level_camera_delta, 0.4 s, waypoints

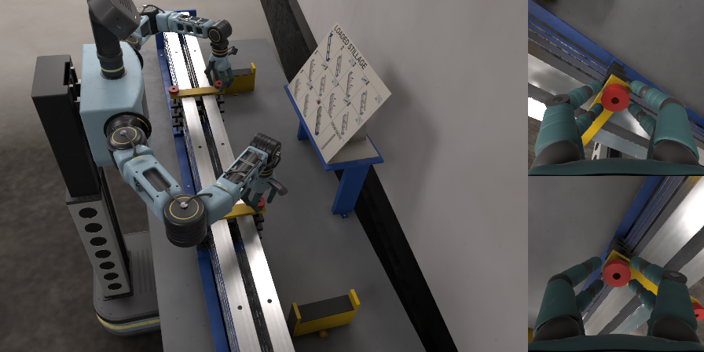R 65 999 811, 0 100 0, -67 0 -74, 37, tips 19 -26 131, 19 26 131, -19 26 131, -19 -26 131. L -94 1000 1388, 0 100 0, 75 0 -66, 36, tips 19 26 131, 19 -26 131, -19 -26 131, -19 26 131. Base. Camera 1265, 6 74 67, 100 -8 0

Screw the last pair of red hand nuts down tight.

R500500500500500500490t500505500i500495500m500495500r500505500 L500499500500500499490t500495500i500505500m500506500r500495500 B501500500
